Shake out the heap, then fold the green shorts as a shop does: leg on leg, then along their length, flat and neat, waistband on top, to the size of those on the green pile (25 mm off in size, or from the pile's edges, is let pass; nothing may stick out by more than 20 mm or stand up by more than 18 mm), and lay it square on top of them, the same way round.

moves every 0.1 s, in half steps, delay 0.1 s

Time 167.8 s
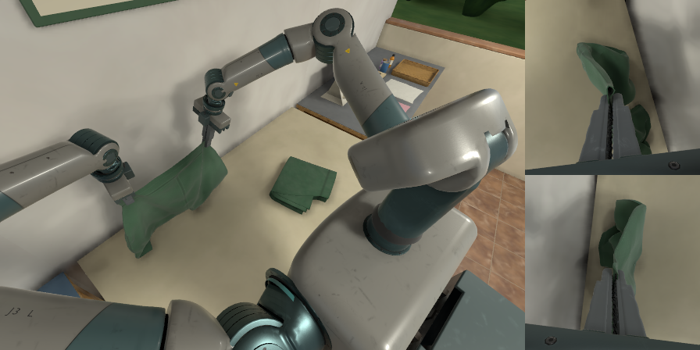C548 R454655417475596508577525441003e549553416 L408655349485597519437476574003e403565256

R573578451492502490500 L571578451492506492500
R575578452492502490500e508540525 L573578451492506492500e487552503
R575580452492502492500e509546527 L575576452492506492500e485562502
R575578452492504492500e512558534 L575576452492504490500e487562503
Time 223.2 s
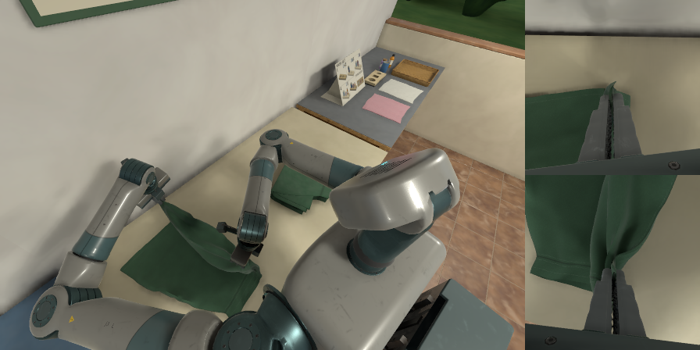C548 R495704329489599507543498590003e519639405 L414689377488594531552479583004e404651275

R533494540496540501500 L552492568491498510500
R532496542495542503500 L552492568491498510500
R534496542495540503500 L555494566492498508500
R534498542496540501500 L554494568492500508500
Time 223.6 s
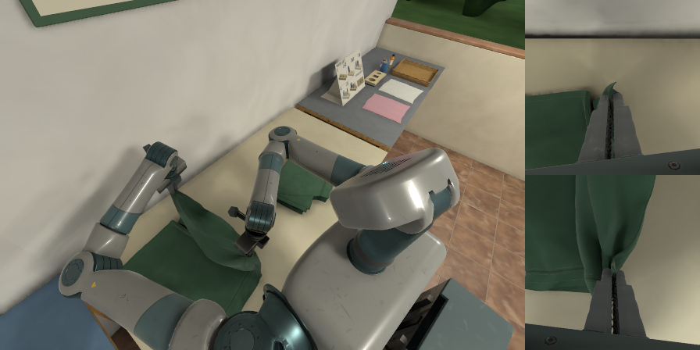C548 R501703337490599507565501576003e527640412 L423688389482595525552487584004e409649293

R535498540496540501500 L555496566492500508500e544482591
R535500540496540501500 L552498568494500509500e548482590
R537502541496540501500 L551502565494498507500e550482584
R536506543498540501500 L551508565495498505500
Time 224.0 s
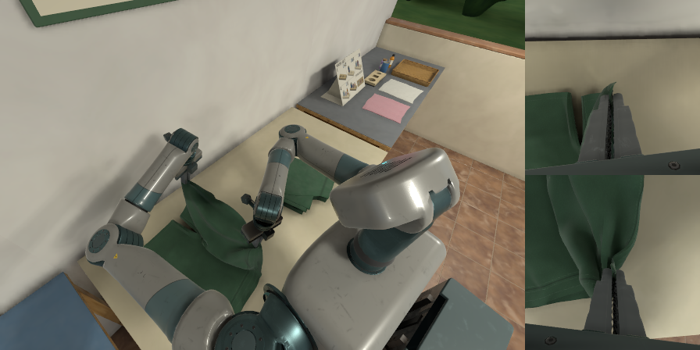C548 R506703344491599506581504558003e536643419 L432688402478595520552494585004e416646310

R537510541498540501500 L551516565
R537516541498540501500e571516536 L551524565497500503500
R535518538496538501500 L547528562497500503500
R530518533496534501500 L542524553497500503500
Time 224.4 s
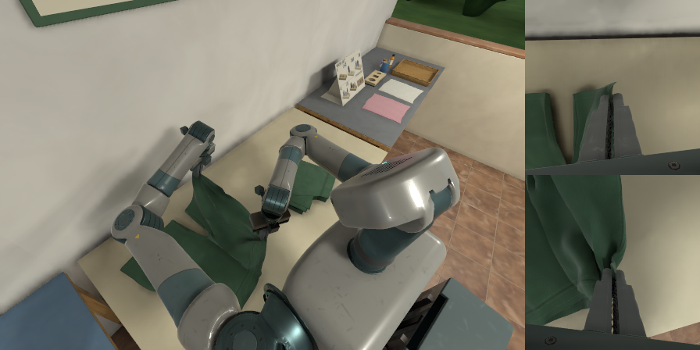C548 R513705352491599506593506536003e548646425 L441691414476596517552498586004e426645323

R524514525498526499500 L531520539
L517510521499500502500
R505502503500506500500
L500498500
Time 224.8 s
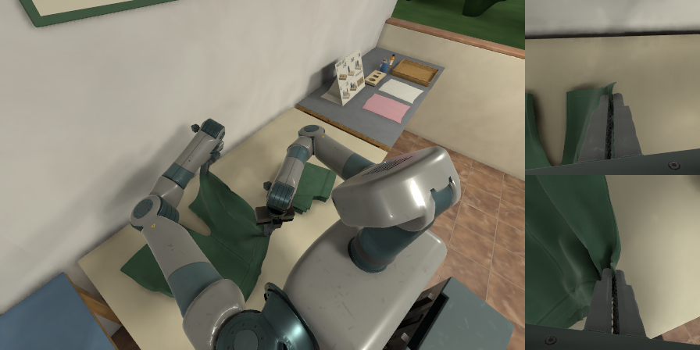C548 R516708357492600506597507522003e556648428 L446695421475596515551501586004e434645331

hold
hold
hold
hold
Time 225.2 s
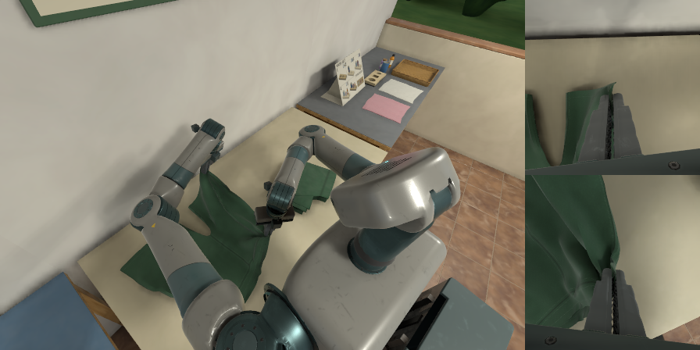C548 R516708357492600506597507522003e557649428 L446695421475596515551500586004e435645332

R499498496 L499498496
hold
hold
hold
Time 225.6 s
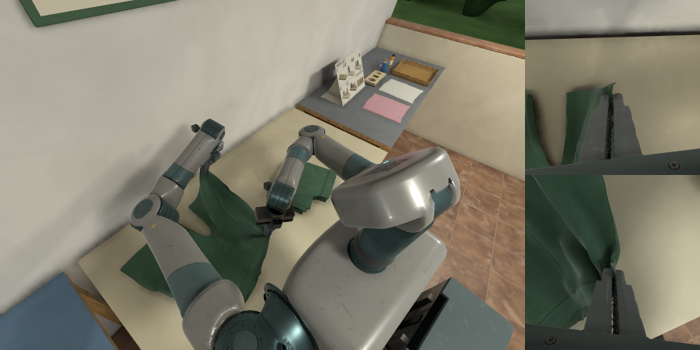C548 R516708356492600506597507522003e557649428 L446695421475596515551500586004e435645332

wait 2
R494496490500494500500 L492494483502500499500
R486492482501486498500 L483488471503500497500
R477490471501476498500 L471484455505500495500
R472488466501470496500 L465482445508500494500
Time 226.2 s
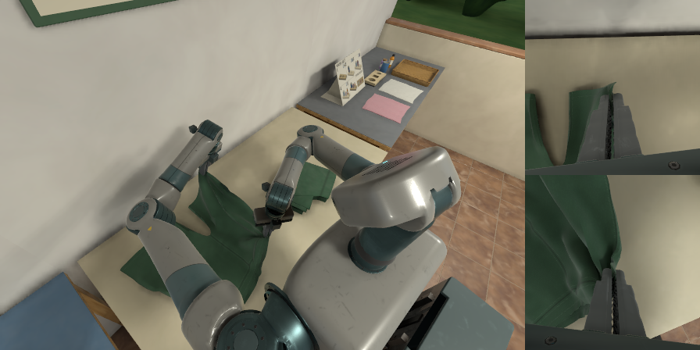C548 R515707355492600505596506527003e555648428 L444694418476596516551499586004e432646329

R471488463501468496500 L461484438508500492500
R471490461501468496500 L461484438508500492500e444508429
R473492462501466498500 L460486440508502494500
R475494462501466498500e456482480 L462488440508502494500
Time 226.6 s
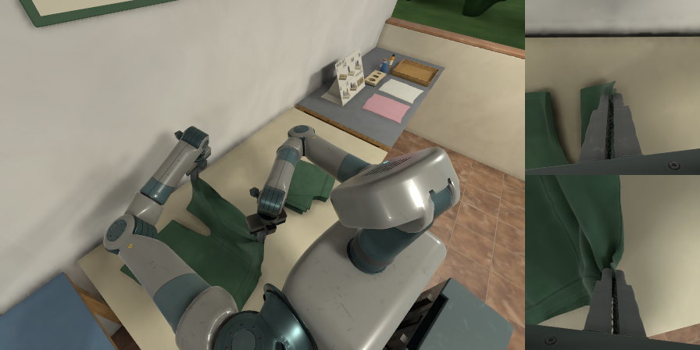C548 R509706349494600505589504545003e546646424 L437691408480596522551492585004e423648318

R474496464502466499500 L463494438508502492500
R473496462504466501500 L460496440508500492500
R473498462505464503500 L458498439508500492500
R475500462507464504500 L460500440508500492500
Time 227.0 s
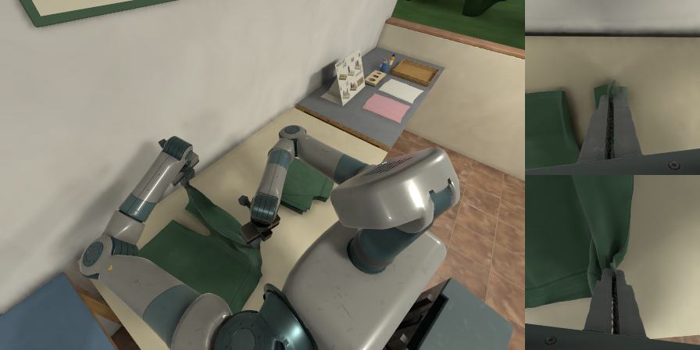C548 R504705342493600505578502563003e537643419 L430690397484595527552484584004e414650304

R477502463509464505500 L460502440508502492500
R477502461509464505500 L462502440508502492500
R477502461507464506500 L462502440508502492500
R477502461507464504500 L462502440510500492500e476506413
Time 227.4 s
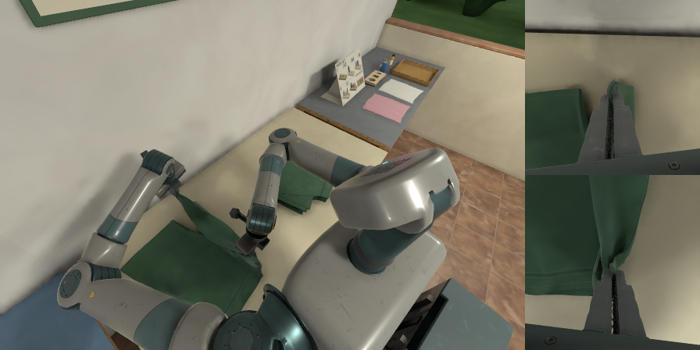C548 R500706335489599508561500579003e527642412 L422691386489594533551477583004e408653288

R477504463509464505500 L464504441511500490500
R477506463509464505500 L464506441511502490500
R477510461510462503500 L464512441509502490500
R477512461510462503500 L464516443509502490500
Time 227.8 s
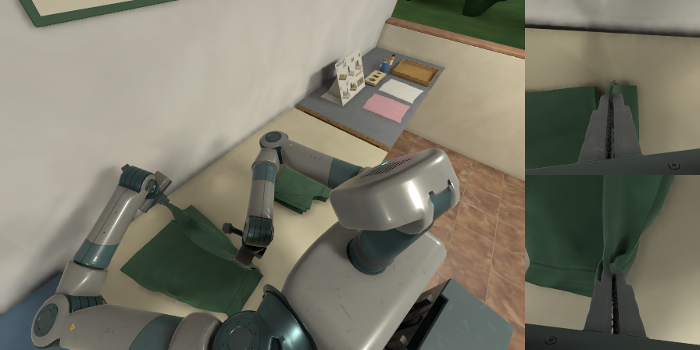C548 R495707329485598511542497591003e519641405 L415692375495592539551469581004e404655272

R477514461512460501500 L466520443509502490500
R477516463512460501500 L466524443509502490500
R477518463512460501500e465486462 L467526446511502490500
R478520465510462501500e469484463 L470528449511502490500
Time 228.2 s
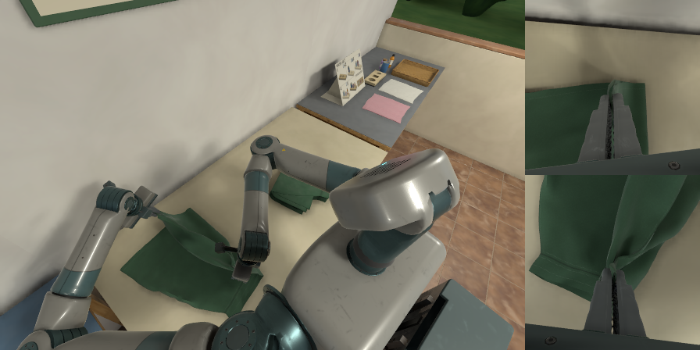C548 R490710322481597514519490598003e512640397 L408697365501590544549461578004e403656256

R480520466508462500500e472486464 L472530451511502490500
R482522468509460498500e476490467 L473534453509504488500
R484524469509460496500e478496467 L473538453509504488500
R483526471509460496500 L475542456509504488500
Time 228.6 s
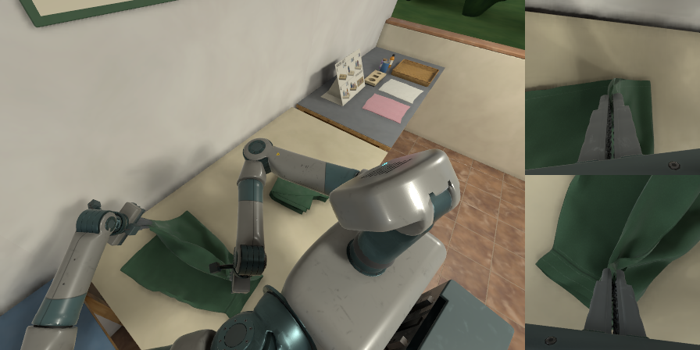C548 R486714316478596515495484599003e506637390 L403703357508587549548453574004e405657241

R485528471509460496500 L476542458511502490500
R486528474509460496500 L477544461511502490500
R488526476510462494500 L480544466511504490500
R489524478510462494500e490514477 L484544469509504490500
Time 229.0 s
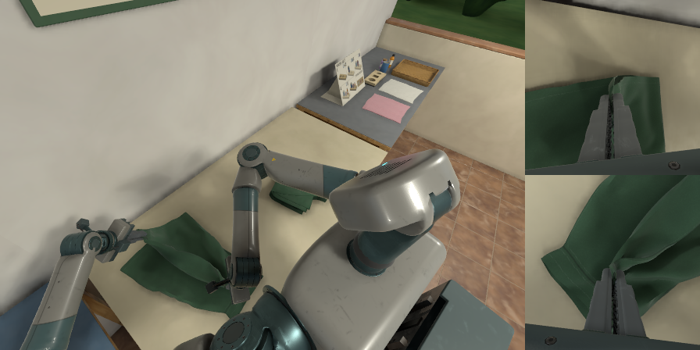C548 R483720311477596516471478593003e502637383 L398711349515582555546445570004e407659230

R491522481508462494500e496526482 L486544474509504490500
R493524481508460494500e498528485 L486544474509504488500
R494524482508460494500e498528483 L487544478509504488500
R496524482510460494500e502538486 L489544478509504488500
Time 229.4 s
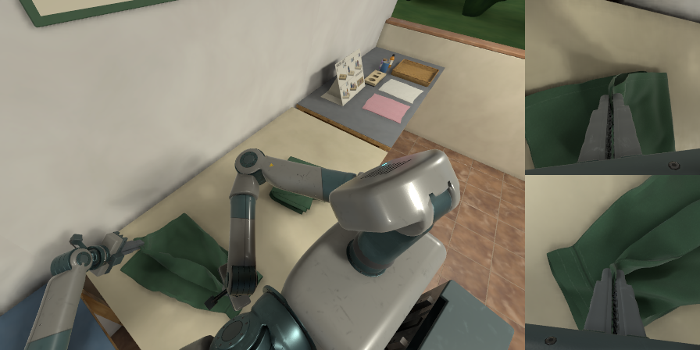C548 R481724307477596516449475582003e501640379 L395719344522578559544438565004e409661225

R498526483510460494500e506546487 L491546481509504490500
R500526484509462496500e507550488 L493548481509504490500
R502524486507468496500e507542489 L493540486508504492500
R503518488505476497500e506534491 L497532489506502493500
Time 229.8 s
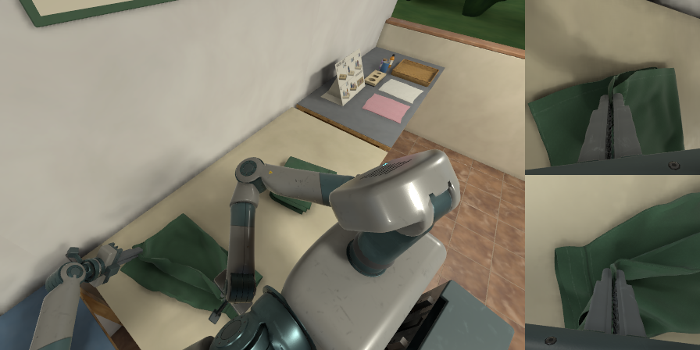C548 R480729304477596516430472566003e501647377 L393728341529573563541432561004e412665224

R504510493502486499500e505518497 L500518494
R503504497e502508499
R502500501500498500500e502502501
hold
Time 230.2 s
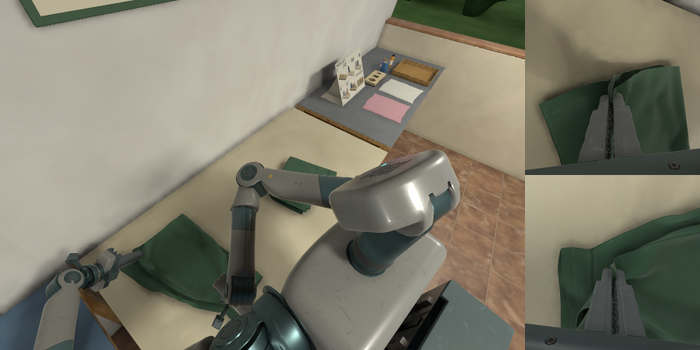C548 R480731303477596515424472559003e502652376 L392731340531570564539429559004e413668224

hold
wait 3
R504498501 L504496501
hold
hold
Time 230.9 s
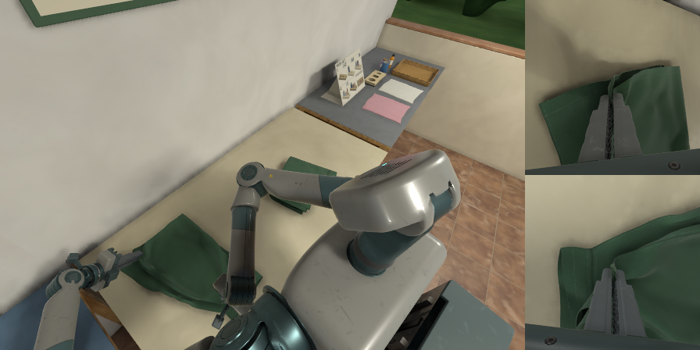C548 R480731303477596515424472559003e502652376 L392731340531571564539430559004e413668224

hold
R503498497 L499498496502502501500
R502498494 L498498493
R501498490 L495498486
R499498487 L494498484
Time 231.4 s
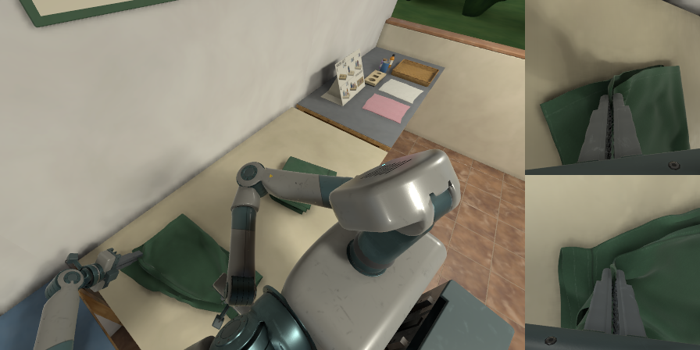C548 R480731303477596515424472559003e502652375 L392731339531570564540429558004e413668224

R498498485502498499500 L493498481
R497500487 L492498483
R499500489 L493498486
R500500492 L495496488
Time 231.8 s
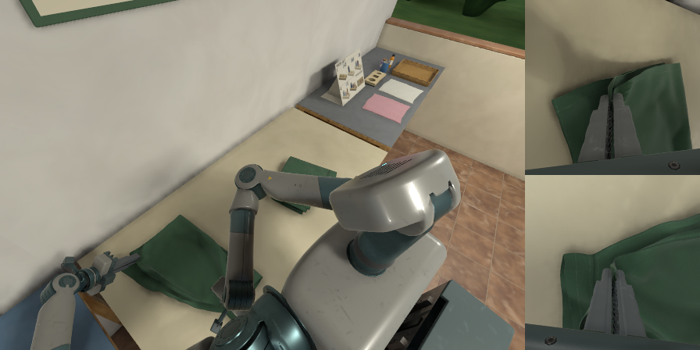C548 R480731301478596516423472558003e501652373 L390732337531570564540429558004e414667222

R502498494
hold
L502498499
hold
hold
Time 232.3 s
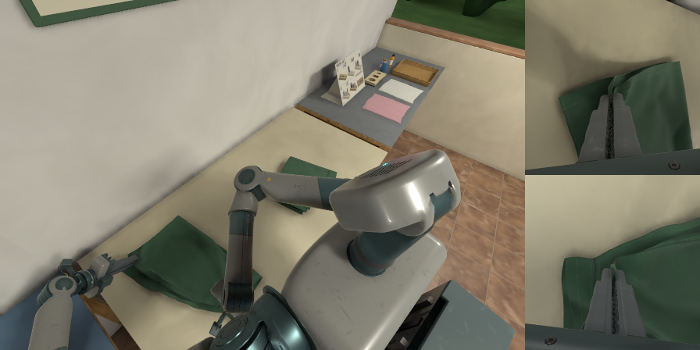C548 R479731300478596516423472558003e501652372 L390732335531570564540429558004e414667221

hold
R505498497 L500498494
R506500493 L499498489
R506500491498500501500 L498498485
R507500489 L498498485
R509500490 L496498484
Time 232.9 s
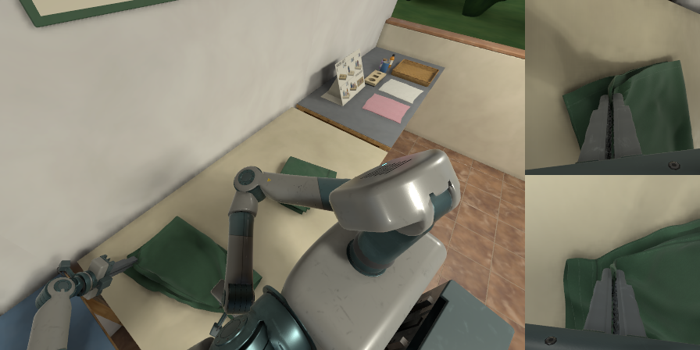C548 R480732299477596516424472558003e501652371 L389732334531570564540429558004e414667220

R508500492 L497498487
R506500493 L499498489
hold
L502498499
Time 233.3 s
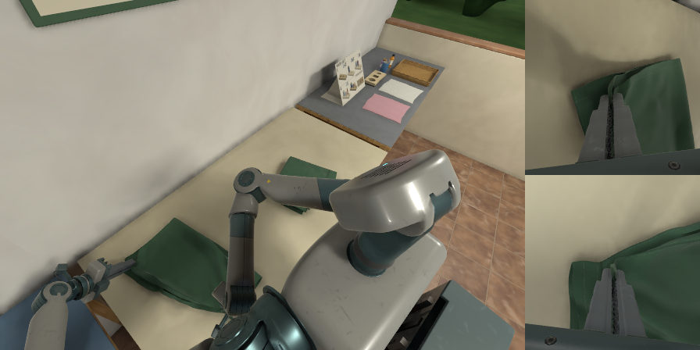C548 R481732297477596515424473558003e501653370 L388732331531570564540429558004e414666219

hold
hold
R504494501500500500540 L502494501500500500520
R502490501500500500540 L502490501
R502490501500500500540
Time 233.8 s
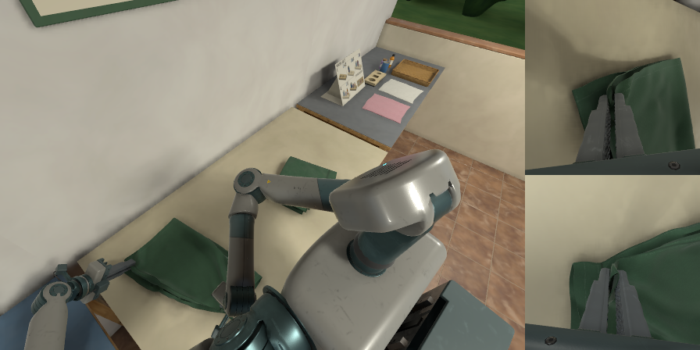C548 R481732297477596515424473558024e501653370 L388732331531570564540429558022e414666219

R502492501500500500540 L504492499
R504494499500500500540
R502496499500500500517
hold
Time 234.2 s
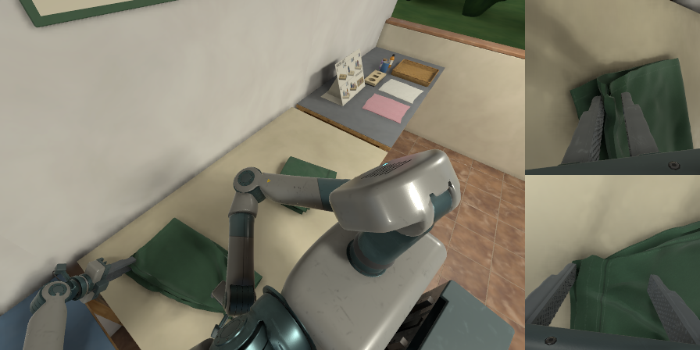C548 R481731297477596515424473559095e500652370 L388731331531570564540429558024e414666219

R502498501
hold
L502498501
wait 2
R503476505497502497500 L496478484500500500503
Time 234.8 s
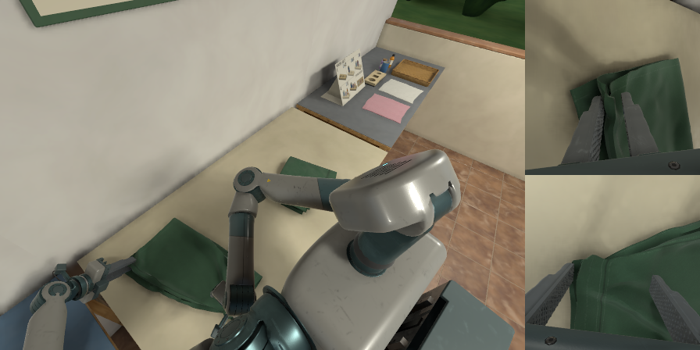C548 R481730297477596515424473559100e500652370 L388731331531570564540429558024e414666219

R504452509494504492500 L487458470500500500506
R504428518490506485500 L480438457
R504422522486508482500 L483432456499502502506e492452469
R504430530487520486500 L491440464498510508500
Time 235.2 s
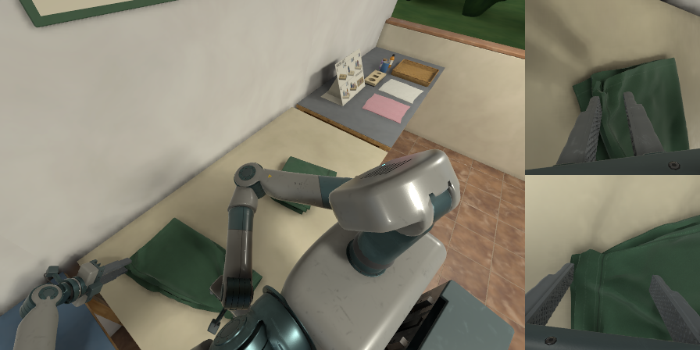C548 R481725298480597513424477560100e501649374 L386727328531570564540429558030e413662215

R505446535489534493500 L500452475494520515506
R507458537495542497500 L508464486493526519500
R508466539495546497500 L507466488492528521505
R509468542497546497500 L507470488492528521500
